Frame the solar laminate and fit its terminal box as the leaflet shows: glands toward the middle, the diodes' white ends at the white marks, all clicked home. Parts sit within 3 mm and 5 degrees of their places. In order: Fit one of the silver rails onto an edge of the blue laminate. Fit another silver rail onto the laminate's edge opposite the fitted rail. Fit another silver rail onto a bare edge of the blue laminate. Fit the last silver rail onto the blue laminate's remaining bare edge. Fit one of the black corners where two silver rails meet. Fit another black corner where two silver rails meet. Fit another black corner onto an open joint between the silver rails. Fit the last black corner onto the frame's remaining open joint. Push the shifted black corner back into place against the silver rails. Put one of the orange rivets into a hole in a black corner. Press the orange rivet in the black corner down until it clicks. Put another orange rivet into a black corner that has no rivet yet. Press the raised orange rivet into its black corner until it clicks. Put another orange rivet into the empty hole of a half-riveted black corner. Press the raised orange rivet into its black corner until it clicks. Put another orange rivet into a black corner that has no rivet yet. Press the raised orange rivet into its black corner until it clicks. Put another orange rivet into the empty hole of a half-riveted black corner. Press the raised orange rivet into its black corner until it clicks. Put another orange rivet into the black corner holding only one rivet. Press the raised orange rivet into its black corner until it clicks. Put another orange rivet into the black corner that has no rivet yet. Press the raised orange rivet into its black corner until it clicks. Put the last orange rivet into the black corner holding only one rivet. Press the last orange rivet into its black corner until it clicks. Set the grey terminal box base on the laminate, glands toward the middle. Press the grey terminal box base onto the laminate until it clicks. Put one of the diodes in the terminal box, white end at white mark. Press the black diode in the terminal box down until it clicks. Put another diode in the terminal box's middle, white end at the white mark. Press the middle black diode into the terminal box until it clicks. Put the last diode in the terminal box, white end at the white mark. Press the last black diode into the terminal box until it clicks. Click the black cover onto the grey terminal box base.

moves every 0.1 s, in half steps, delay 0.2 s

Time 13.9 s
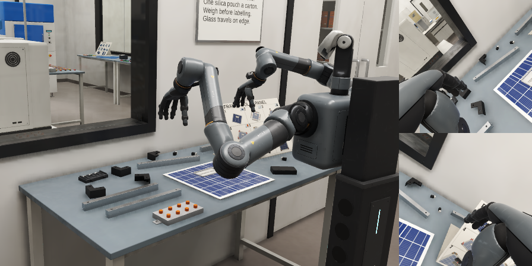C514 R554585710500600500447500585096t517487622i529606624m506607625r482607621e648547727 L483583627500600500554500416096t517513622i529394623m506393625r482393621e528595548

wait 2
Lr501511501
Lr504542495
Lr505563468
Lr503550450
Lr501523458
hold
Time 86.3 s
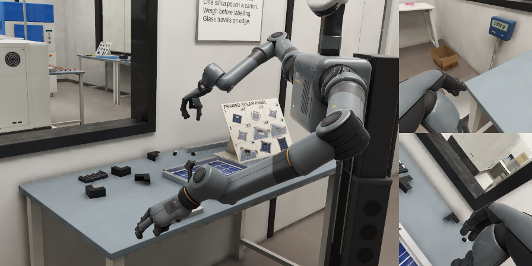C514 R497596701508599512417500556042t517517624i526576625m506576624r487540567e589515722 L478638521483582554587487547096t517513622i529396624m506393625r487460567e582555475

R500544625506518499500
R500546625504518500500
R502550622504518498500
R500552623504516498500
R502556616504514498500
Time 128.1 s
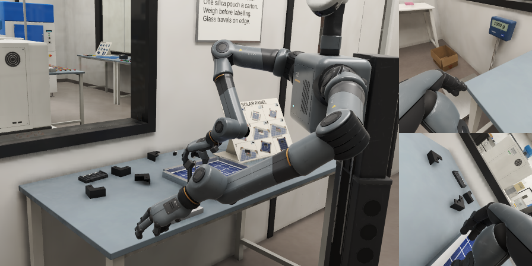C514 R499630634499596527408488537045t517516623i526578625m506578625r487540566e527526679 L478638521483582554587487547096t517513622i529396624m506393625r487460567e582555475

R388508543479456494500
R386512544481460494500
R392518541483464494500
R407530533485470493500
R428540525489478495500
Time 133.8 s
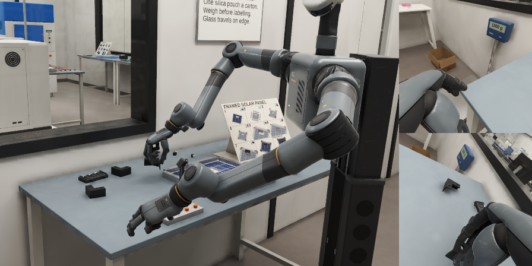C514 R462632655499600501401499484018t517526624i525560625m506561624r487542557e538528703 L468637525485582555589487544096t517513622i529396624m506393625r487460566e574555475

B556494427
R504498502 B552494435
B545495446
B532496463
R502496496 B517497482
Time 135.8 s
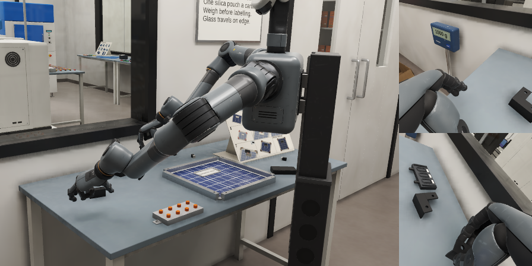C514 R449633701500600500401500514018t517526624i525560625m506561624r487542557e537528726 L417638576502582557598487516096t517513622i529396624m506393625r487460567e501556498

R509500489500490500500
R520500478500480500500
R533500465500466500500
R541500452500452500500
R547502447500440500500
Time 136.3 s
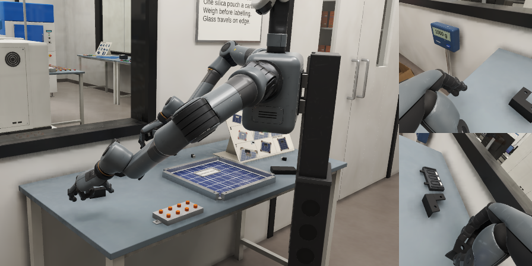C514 R452633698500600500400500503018t517526624i525560625m506562625r486543556e538528726 L417638576502582557598487516096t517513622i529396624m506393625r487460567e501556498

R549502445500434498500
R547502445500432498500
R545500447498430500500
R543500449498428500500
R541502452500428498500
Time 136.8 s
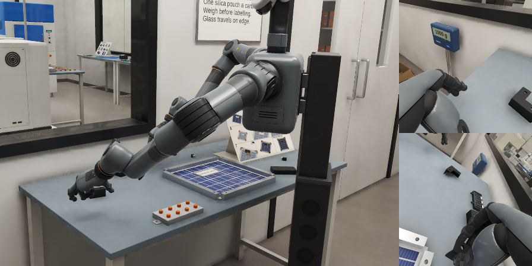C514 R464634683500600501415500447018t517526624i525560625m506562625r486543556e542526728 L417638576502582557598487516096t517513622i529396624m506393625r487460567e501556498

R539500452500428498500
R539500452500428498500e468498483
R538500454500428500500e470508485
R538502456500428498500e468510483
R538502456500428498500e466516481
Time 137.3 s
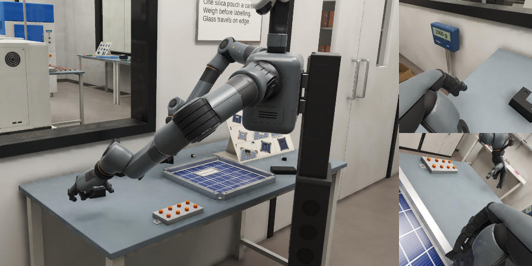C514 R476634670500600500466500406018t517526624i525560625m506562625r486543556e536524725 L417638576502582557598487516096t517513622i529396624m506393625r487460567e501556498

R538500454500428498500
R536500454500430500500
R536500454500430500500
R538502456500428500500
R538500456500428498500
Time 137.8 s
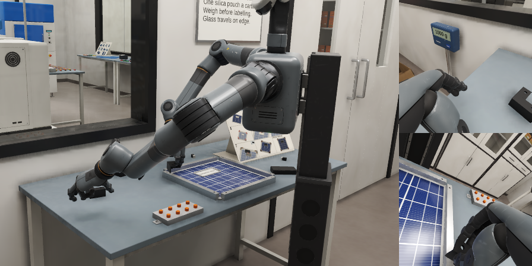C514 R486634659500600500532500405018t517526624i525560625m506562625r486543556e526527719 L417638576502582557598487516096t517513622i529396624m506393625r487460567e501556498

R538500454502428498500
R538502454502430500500
R540502454500430500500
R541500452500430500500
R541500452500430500500
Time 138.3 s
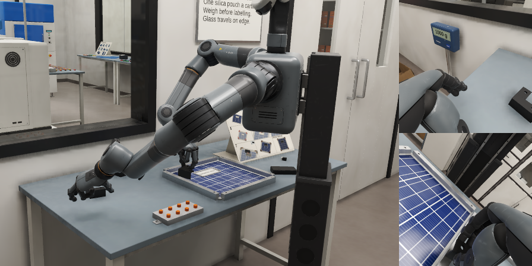C514 R496635647500600500584500446018t517526624i525560625m506562625r486543556e513527706 L417638576502582557598487516096t517513622i529396624m506393625r487460567e501556498

R543502451500430500500e460492422
R543502449500430500500
R547504447502430500500
R551504445502430500500
R551504443500434500500
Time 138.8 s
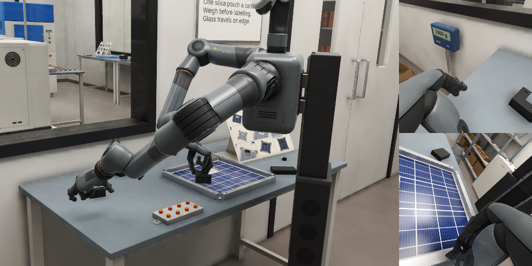C514 R507635633500600500600500509018t517526624i525560625m506562625r486543556e502526686 L417638576502582557598487516096t517513622i529396624m506393625r487460567e501556498

R549510447500440498500
R542516454500450498500e492530437
R529520467500468500500e496534460
R516522480500482500500e497524472
R507514493e499512486
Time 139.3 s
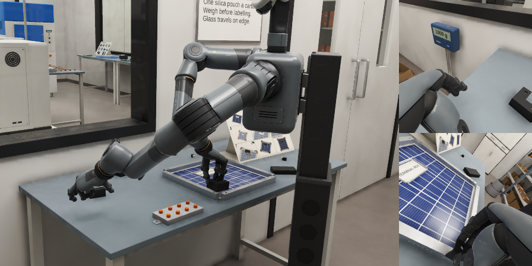C514 R520638619501600500580499560018t517526624i525560625m506562625r486543556e498529663 L417638576502582557598487516096t517513622i529396624m506393625r487460567e501555498

R502504498498498500500
hold
hold
hold
hold
R498498500
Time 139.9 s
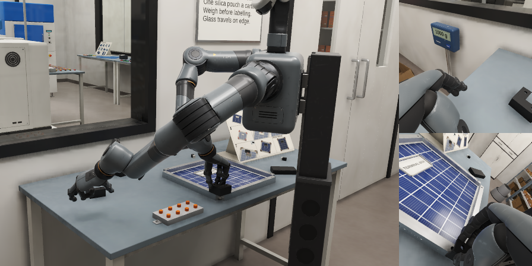C514 R521640618500600500577500564018t517526624i525560625m506562625r486543556e498533659 L417638576502582557598487516096t517513622i529396624m506393625r487460567e501556498

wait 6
R500500502
R502504504502498500500
R502506504504496500500
R502508504
R500510504
R500510504
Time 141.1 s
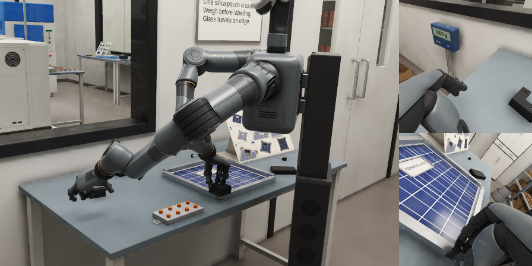C514 R521641618500600501576499565018t517526624i525560625m506562625r486543556e498533659 L417638576502582557598487516096t517513622i529396624m506393625r487460567e501556498

R500508504e499518510
R500508504e502522518
R501508506e501520512
R500510504e501512506
R502514502
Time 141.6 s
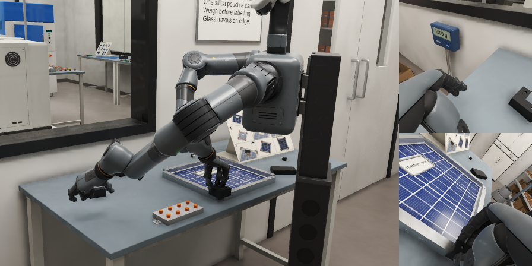C514 R521643619500600501576499565018t517526624i525560625m506561625r486543556e498537660 L417637576502582557598487516096t517513622i529396624m506393625r487460567e501556498

R500510500
R498508500
R500510502
R500510502e501514510
R500506502
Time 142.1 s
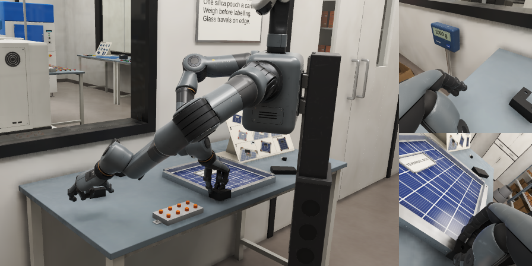C514 R521647620500600501576499565018t517526624i525560625m506561624r486543556e498540661 L417638576502582557598487516096t517513622i529396624m506393625r487460567e501556498

hold
hold
hold
hold
hold
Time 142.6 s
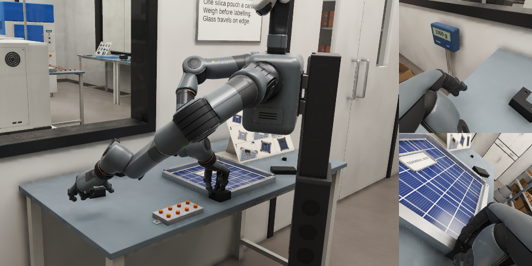C514 R521648620500600502576499565018t517526624i525560625m506561624r486543556e498542662 L417638576502582557598487516096t517513622i529396624m506393625r487460567e501556498

hold
hold
hold
hold
hold
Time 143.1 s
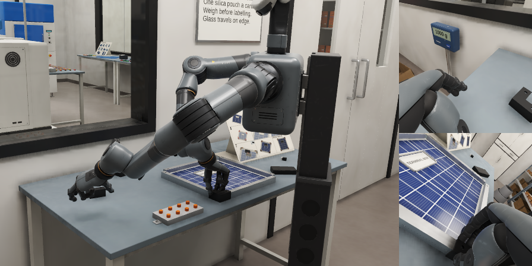C514 R521648620500600501576499565018t517526624i525560625m506561624r486543556e498542662 L417638576502582557598487516096t517513622i529396624m506393625r487460567e501556498

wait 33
Rt503518495m500495498
hold
hold
hold
hold
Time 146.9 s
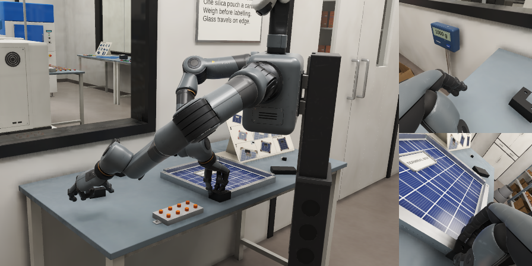C514 R521648620500600501576499565018t517526624i525560625m506561624r486543556e498542662 L417638576502582557598487516096t517513622i529396624m506393625r487460567e501556498

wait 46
R500502502t502510498i500494498m500497499 L501484506500502500500t500488502i500505501m500505500
Rt500501500i500499500m500499500 L499470514496506500500t500483502i499510501m500511500
Rt500499500i500501500m500501500 L495466531490520501500t500484501i499510500m500512500
Rt500499500i500502500m500502500 L493472551482534502500t500488500i499507499m500512500
R500500500t500499500i500502500m500503500 L490480565477546506500t500488500i499507499m500512500
R500496500t500498500i500503500m500503500 L491488571475556509500i499510500m500512500
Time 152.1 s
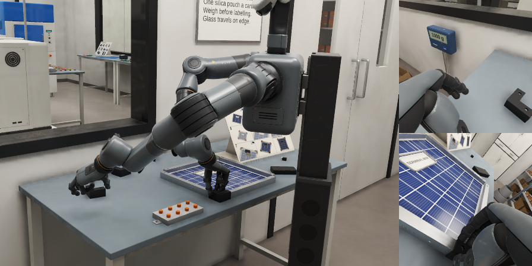C514 R521648620500600502576499565021t517524624i525561625m506562625r486543556e498542662 L417633579505584554599487510077t517497624i528406626m506403624r487460567e498551499

R502484502t501493500i501511500m500509500r500499503 L493492571473560511500t500493500i499511500m500512500e438464562
R506472503t501492500i501512500m500510500r500499505 L495494569473560515500t500498500i500499500m500499500e442466566
R517468512t500496500r500499505 L497500567476560519500t500494500i500499500m500501500r500500499e448474567
R528470523t500501500r500499505 L499506566478560520500t500499500i500505500m500504500r500500501
R544474536r500499505 L497510567480560522500t500499500i500503500m500504500r500499500
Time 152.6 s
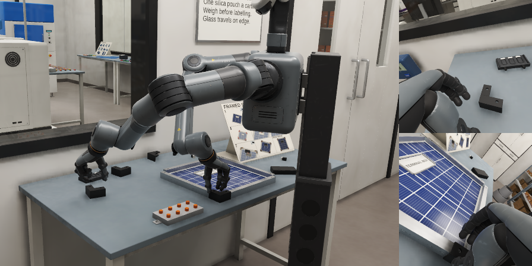C514 R521645620500600501576499565036t517518624i526571625m506571625r487542559e498539662 L415630596518595527593492463051t517485624i527418625m506419625r487460567e483542514

R557480545r500499504 L498520564482558524500t500502500r500500501
R561486546500500500500r500499503 L499532550486550523500t500501500i500503500m500502500
R559490544 L499542534492542521500t500496499r500500499
R546494534500500500500 L500540518495528515500t500500499i500501500r500500499
R528498521 L501532506497516508500t500501500i500501500
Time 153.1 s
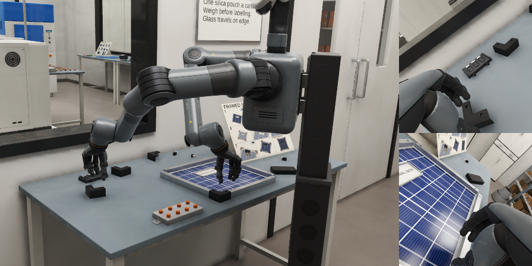C514 R533638630500600501576500566039t517519624i526575625m506574625r487540566e498532669 L414635612506600502562498422047t517484624i527419625m506421625r487460567e473541530

R515500511 L500520500r500500501
hold
hold
R500500500
hold
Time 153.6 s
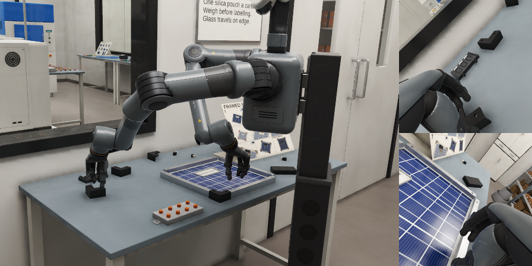C514 R541638635499600501575500566039t517519624i526575625m506574625r487540566e498531672 L414642614499600499550500413045t517484623i526422625m506423625r487460567e472544535

hold
hold
L500498498
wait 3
L502506502t500495500i499506500m500505500
L504514502
L504522502t500495500i499506500m500505500
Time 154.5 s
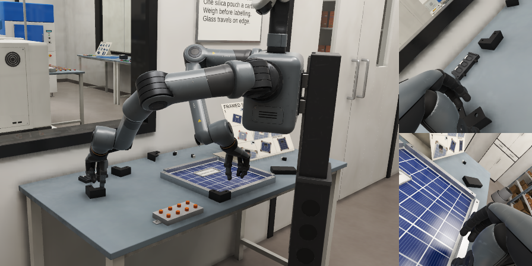C514 R541638635500600501576500566039t517519624i526575625m506574625r487540566e498531672 L414642614499600499550500414045t517484624i526422625m506423625r487460567e472544535

L500526500t500496500i499507500m500505500
L500522500t500496500i499507500m500505500
L500514500t500496500i499507499m500505500
Lt500496500i499507499m500505500
L500500500t500496500i499506500m500505500
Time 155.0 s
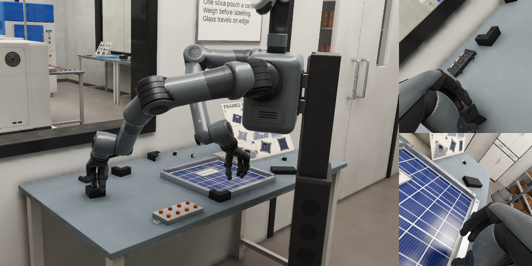C514 R541638635500600501576500566039t517519624i526575625m506574625r487540566e498531672 L414647614499600499550500414029t517477624i525433625m506431625r487460567e472548536

Lt500495500m500505500
Lt500501500i500499500m500505500
Lt500497499i500503499m500501499
Lt501491498i499506498m500503498r500500498
Lt501484497i499509498m500504498r500500497
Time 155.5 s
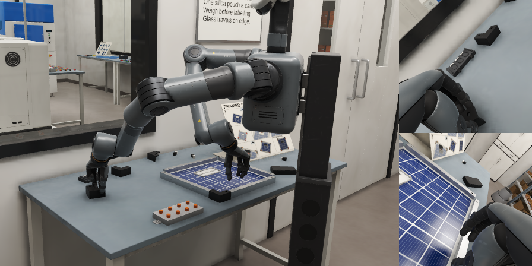C514 R541638635500600501576500566039t517519624i526575625m506574625r487540566e498531672 L414648614499600499550500414021t517475624i525438625m506437625r487460567e472549536

Lt502482495i499510497m500507497r500500497
Lr500500497
Lr500500497
L500498500i499511496r500500497
L504486504r500500497
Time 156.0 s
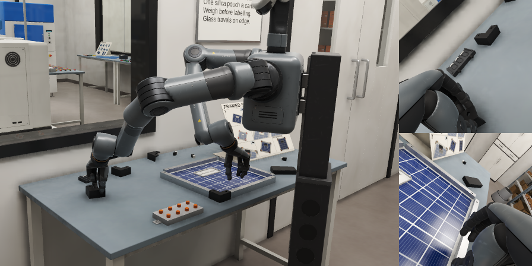C514 R541638635500600501576500566039t517519624i526575625m506574625r487540566e498531672 L414648614499600499550500414018t516473623i525439625m506438624r487459564e472549536

L511472511500504500500
L527464525500514500500t502483496i499510497r500499497e493462507
L547466544500526500500e490458517
L562474560500538500500e487468531
L573486569500548498500r500499498
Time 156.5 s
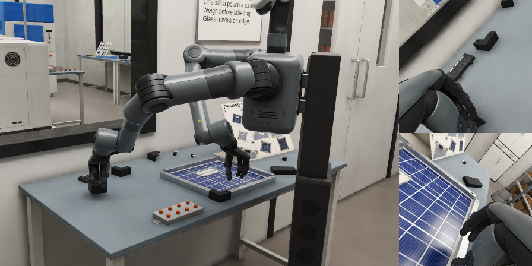C514 R541638635500600501576500566039t517519624i526575625m506574625r487540566e498531671 L417643617499600500547500411018t516473623i525440625m506438624r487459559e472545536

L576490573500554498500
L576492573500556500500
L573496571500558500500
L571498569500558500500
L571498569500556500500e500534556
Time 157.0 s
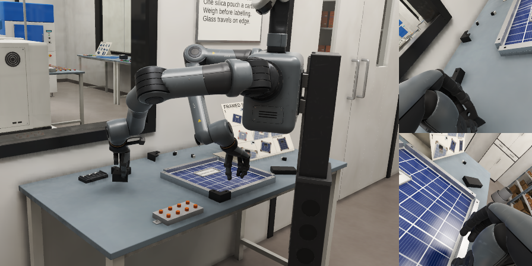C514 R541638635500600501576500566039t517519624i526575625m506574625r487540566e498531671 L435639635500600500505500400018t516473624i525439625m506438624r486458556e470543544

L571498571500556500500e503528566
L571498571500554500500e507528570
L573500569500552500500e511526573
L567502564500544500500e513520573
L556504555500532500500e515514565
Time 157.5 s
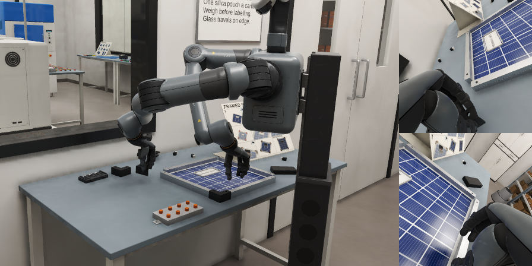C514 R541638635500600501576500566039t517519624i526575625m506574625r487540566e498531671 L455638654500600500454500411018t516473624i525439625m506438624r486458556e470552560

L542506542500520500500
L527508527500510500500
L513506513500504500500
hold
hold
